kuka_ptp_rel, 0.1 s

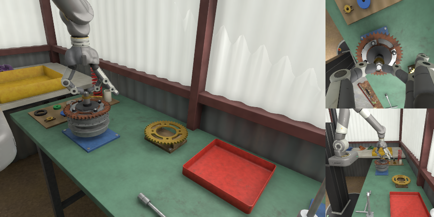R joints -8 11 18 126 -18 51 31, 434 168 931, 0 0 -100, 96 -27 0, 11, tips 0 -20 158, 30 106 172, 0 15 160, -30 106 172. Torso joints 705. Base. Camera 140 -581 1243, 61 66 -44, 75 -66 5

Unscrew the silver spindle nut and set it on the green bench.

PTP_REL {A1 1.30, A2 0.08, A3 1.38, A4 0.01, A5 -0.41, A6 0.03, A7 -10.79}
GRIP(0.0)
